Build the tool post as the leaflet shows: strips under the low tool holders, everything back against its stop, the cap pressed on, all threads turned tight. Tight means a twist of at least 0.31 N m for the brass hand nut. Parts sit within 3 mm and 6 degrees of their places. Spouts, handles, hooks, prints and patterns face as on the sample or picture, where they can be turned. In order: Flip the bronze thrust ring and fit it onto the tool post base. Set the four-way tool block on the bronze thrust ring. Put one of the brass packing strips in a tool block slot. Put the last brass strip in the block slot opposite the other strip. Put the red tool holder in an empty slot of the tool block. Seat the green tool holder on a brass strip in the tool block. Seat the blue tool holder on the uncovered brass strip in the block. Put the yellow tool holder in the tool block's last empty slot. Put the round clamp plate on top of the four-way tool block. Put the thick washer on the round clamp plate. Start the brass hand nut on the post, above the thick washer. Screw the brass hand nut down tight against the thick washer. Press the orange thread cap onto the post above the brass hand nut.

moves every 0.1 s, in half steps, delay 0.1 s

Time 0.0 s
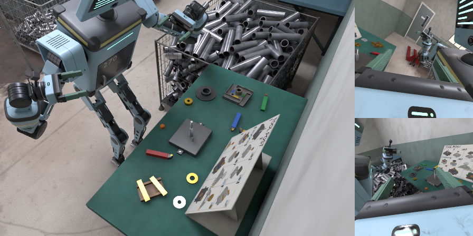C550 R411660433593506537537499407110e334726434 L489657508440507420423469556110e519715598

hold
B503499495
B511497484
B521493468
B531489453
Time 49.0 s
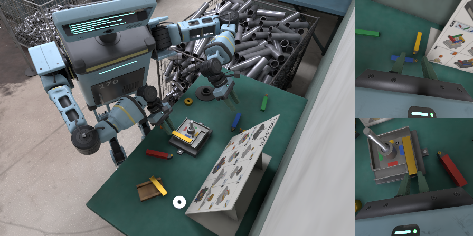C550 R492736429546582467443500418020e411699393 L564713447556576467451499413042e561662537

hold
hold
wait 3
R499498502
R499496502
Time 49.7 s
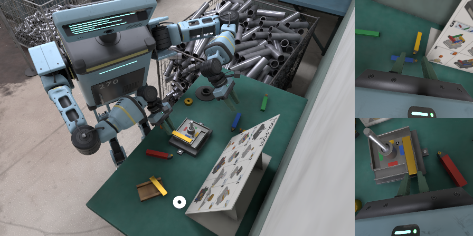C550 R492736429546583468443500418020e411699393 L564713447556576467451499413042e561663537

R500498500
R500504500
R500508500
R500510500
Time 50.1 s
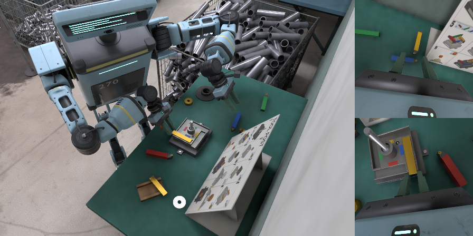C550 R492736429546583468443500418020e411699393 L564713447556576467451499413042e561663537

R500510500
R500508500
R502506499
hold
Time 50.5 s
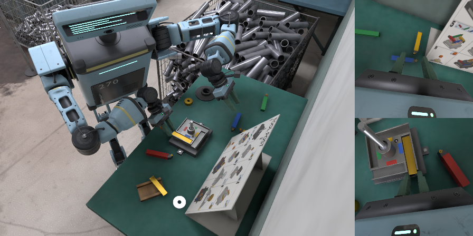C550 R492738429546583468443500418020e411700394 L564713447556576467451499413042e561663537

R502500499
hold
hold
R500500500500500500510
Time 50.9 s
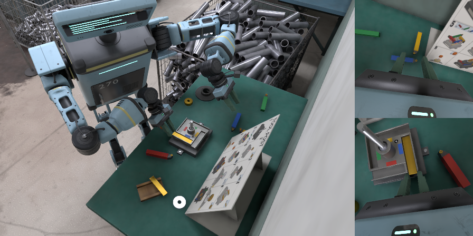C550 R492738428546583468443500418020e411700394 L564713447556576467451499413042e561663537

R500502500502500501508
hold
R500500500
hold
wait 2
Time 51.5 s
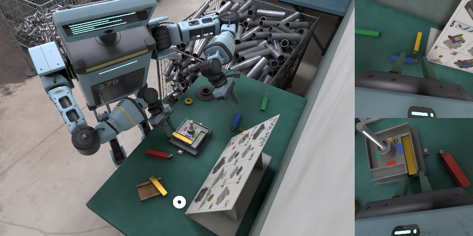C550 R492739428546583468443500418028e411700394 L564713447556576467451499413042e561663537

hold
R500490500 L492502493501500502491
R498478499 L481504486501502502500
R495464494 L464506474505504506500
R488456486498498499500 L447510461505506510500
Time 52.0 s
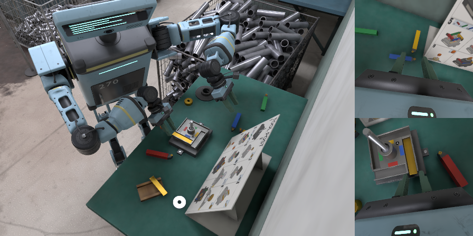C550 R492735428546583468443500418028e411699393 L561714445555577468450499413042e561662535

R471464470498496499500 L432514448507508512500e501468421
R456474453499494498500 L420518440510510516500
R441480440499492498500 L413516436510510516500
R433482432499490498500 L413518436510510516500
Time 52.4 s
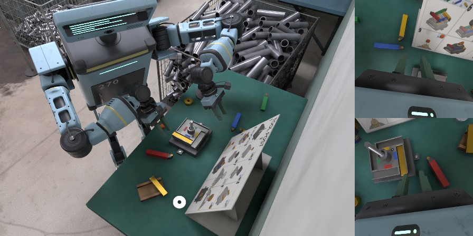C550 R484728421548582469446500416028e404695388 L546717434545584470445499417033e561656518

R430484428499490498500e384480461 L414518438510510516500e478484399
R428484428499490498500e380476470 L415518436510510516500e472486401
R427482430499490498500e377478479 L413516436510510514500
R427484430499490498500e376482489 L412518438512510514500
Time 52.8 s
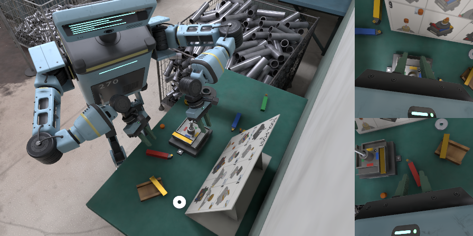C550 R469724405552580472453500412028e380691380 L527721420533591474439499421033e556652496

R430482428499490498500e377478500 L415516436512510516500
R430484428499490498500e378476511 L414516438512510516500
R430484428499490498500 L414516438510512514500
R429484430499490498500 L414518438511512512500
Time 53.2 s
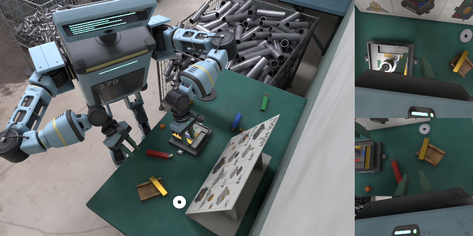C550 R453720390556579475459500409028e353687380 L507725406521596481433499426033e547654476

R430484428499490498500 L415516436513510512500
R430484428501490498500 L415516436512510514500
R430484428501490498500 L414516438510510514500
R431484431499490496500 L416516439511510512500
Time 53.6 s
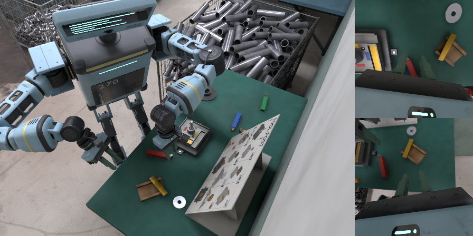C550 R437716374560578479466500406028e330682387 L488728393510599489427499431033e534659459

R438486441499490496500 L421514443512510510500
R450488451499492498500 L428514449512508510500
R468492467 L447520461508506509500
R481496480500498500500 L466526473505504506500
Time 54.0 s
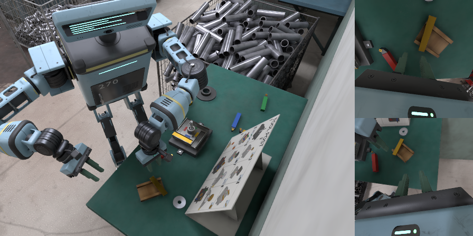C550 R425713362563576482472501404028e318679395 L471732381501600498423500436033e516666446

R492498491500498500500 L485526487
L495522496
L500514500
L502504499
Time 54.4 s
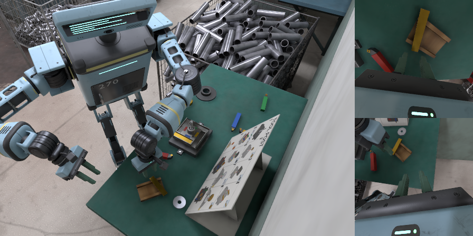C550 R423713361563576483473500404028e316678396 L468737379500600500422500437033e509670443

hold
hold
L500508500
L500518500
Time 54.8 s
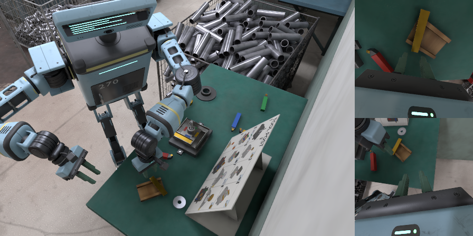C550 R423713361563576483473500404028e316678396 L468737378500600500422499437033e509671443

L500530500
L500534500
L500532500
L500522500
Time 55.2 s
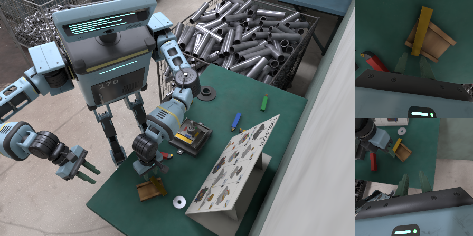C550 R423713361563576483473500404028e316678396 L468743378500600500422499437033e509674443

L500512500
hold
hold
L500506500500500500467
hold
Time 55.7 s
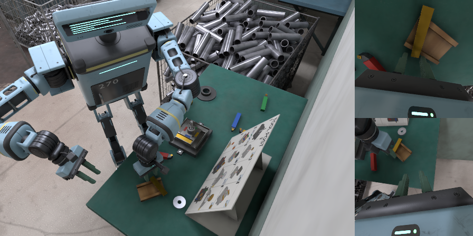C550 R423713361563576483473500404028e316678396 L468745378499600499422499437033e509675443

hold
hold
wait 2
L499496502
L499484502
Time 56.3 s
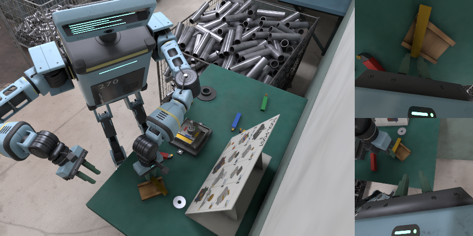C550 R423713361563576483473500404028e316678396 L468745378499600498422498437020e509675443

L500458500
L500434500e502456501
L500412500
L504402501500502500500
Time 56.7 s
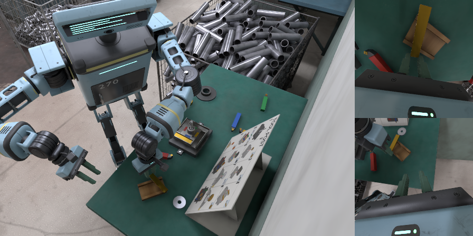C550 R423713361563576483473500404028e316678396 L468737378499600499422499437020e510670443

L510404507502512501500
L519414514502524501500
L529438521500536500500
L537464530500546500500
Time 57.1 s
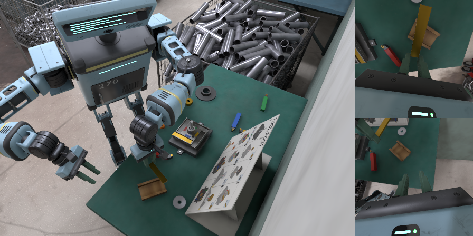C550 R423713361563576483473500404028e316678396 L470716380499600500417499445020e512659446

L545484537501556498500
L553494539501564498500
L555500540502566501500
L554500542502566501500
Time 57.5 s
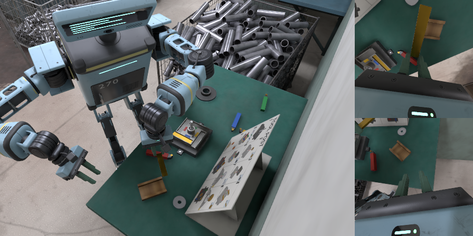C550 R423713361563576483473500404028e316678396 L480711387500600499401500483020e523656452

L552500541500566500500
L552500541500566500500
L552500541500566500500
L554500542500566500500
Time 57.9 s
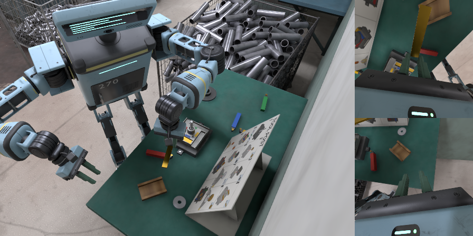C550 R423713361563576483473500404028e316678396 L490711395500600500404500526020e535658461

L554500542502566501500
L554498542502566501500
L552498541500566500500e537500549
Re501494498 L552498541500566500500e533500550
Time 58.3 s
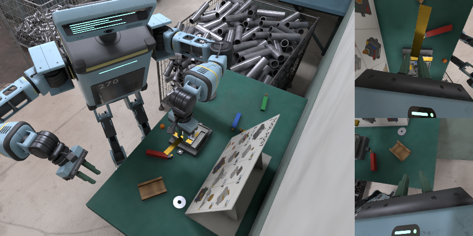C550 R423713361563576483473500404028e316678396 L504711405499600500433499574020e545660471

L552498541500566500500e532502552
L552498541500566500500
R500502500 L554500542500566500500
L554500542500566500500
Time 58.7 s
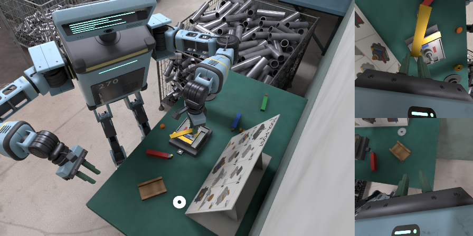C550 R423713361563576483473500404028e316677396 L516711414500600500476500597020e552660482

L552500541500566500500
L551502539502564501500
L548512535502560501500
L543526532500552500500
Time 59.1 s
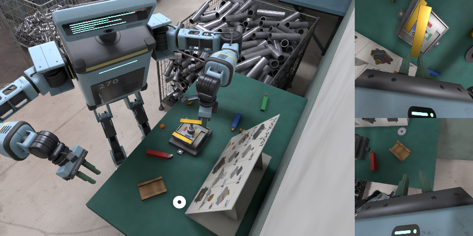C550 R423713361563576483473500404028e316677396 L527711423500600500525500597020e558663494

L532552524500540500500
L522574517500528500500
L510580507500514500500e505526512
L503570503
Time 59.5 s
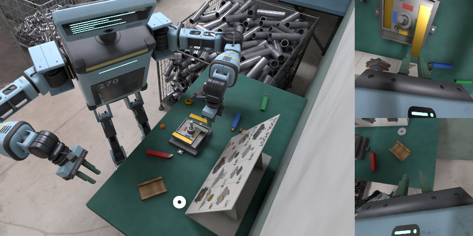C550 R423713361563576483473500404028e316677396 L535722429500600500554500584020e560668501

L500548500
L498528499500500500500
L498514499
L500504500
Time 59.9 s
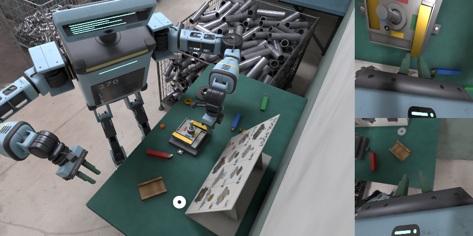C550 R423713361563576483473500404028e316677396 L535733429500600500555500583020e560672501

hold
hold
L500500500501500502500
L500500500503500505500
L500502500506502508500
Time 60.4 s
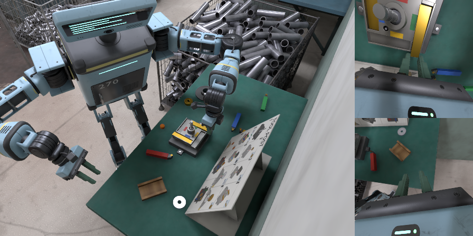C550 R423713361563576483473500404028e316677396 L535734429500600501555500583020e560672501

L500502500509502511500
L500502500509502511500
L500502500506502508500
L500502500505500506500
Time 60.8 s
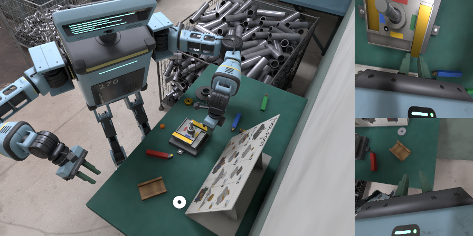C550 R423713361563576483473500404028e316677396 L535734429493600506557499582020e560673500

hold
hold
L498502499
L500506500
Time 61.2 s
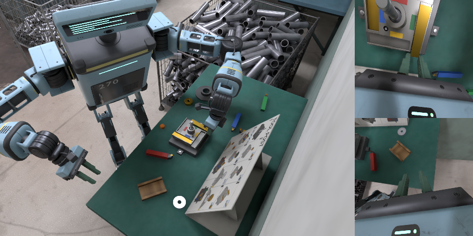C550 R423713361563576483473500404028e316677396 L535735429490599508557499582020e560674499

L499508502
L500508500
L500510500
L498508501
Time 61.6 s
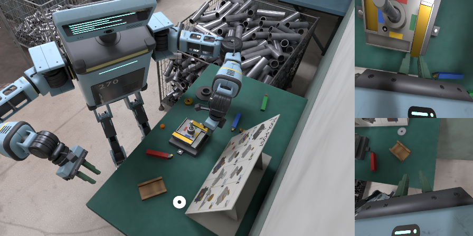C550 R423713361563576483473500404028e316677396 L535736429490599508557499582020e560674499

L497506503
hold
L498502501
hold
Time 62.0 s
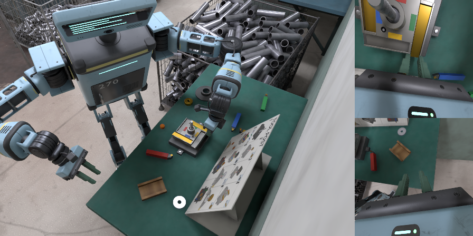C550 R423713361563576483473500404028e316677396 L535738429490599508557499582020e560675499

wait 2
L500500500
L500498500499500498500
L501494498497500495500
L501490498498500493500
L501490498497502491500
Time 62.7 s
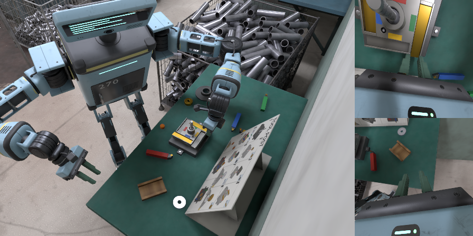C550 R423713361563576483473500404028e316677396 L535737429492599507557499582020e560674499

L501490498497502491500
L501490498498500493500
L500492500498500493500
L500494500
